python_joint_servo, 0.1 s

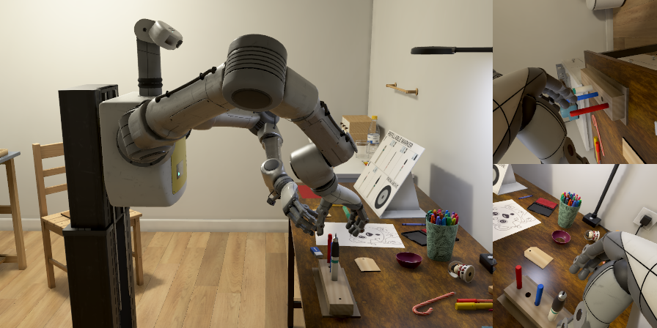R joints 107 69 -119 118 -113 23 -104, 541 -146 182, -10 28 -96, 96 29 -1, 67, tips 11 6 134, 25 89 136, 6 89 136, -11 90 131. L joints 62 62 -101 124 -49 -22 48, 509 49 119, 80 -30 -51, 33 94 -4, 91, tips 10 2 134, 25 -105 136, 7 -104 136, -11 -105 131. Torso joints 673. Base. Camera 368 -1306 622, -4 97 -23, 100 4 -1
right.servo_j([1.871, 1.203, -2.070, 2.053, -1.972, 0.398, -1.818])
right.gripper.move(0.067)
right.move_thumb(0.011, 0.006, 0.134)
right.move_index(0.025, 0.089, 0.136)
right.move_middle(0.006, 0.089, 0.136)
right.move_ring(-0.011, 0.090, 0.131)
left.servo_j([1.087, 1.089, -1.768, 2.160, -0.853, -0.385, 0.840])
left.gripper.move(0.091)
left.move_thumb(0.010, 0.002, 0.134)
left.move_index(0.025, -0.105, 0.136)
left.move_middle(0.007, -0.104, 0.136)
left.move_ring(-0.011, -0.105, 0.131)
torso.move(0.673)
base.move(0.000, 0.000, 0.000)

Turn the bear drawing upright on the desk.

right.servo_j([1.760, 1.298, -2.035, 2.043, -1.998, 0.228, -1.793])
right.gripper.move(0.057)
right.move_thumb(0.012, 0.011, 0.134)
right.move_index(0.025, 0.086, 0.136)
right.move_middle(0.006, 0.086, 0.136)
right.move_ring(-0.011, 0.086, 0.131)
left.servo_j([1.084, 1.194, -1.623, 2.005, -0.829, 0.106, 0.971])
left.gripper.move(0.104)
left.move_thumb(0.008, 0.010, 0.133)
left.move_index(0.025, -0.111, 0.135)
left.move_middle(0.007, -0.112, 0.136)
left.move_ring(-0.011, -0.113, 0.131)
base.move(0.000, 0.000, 0.001)
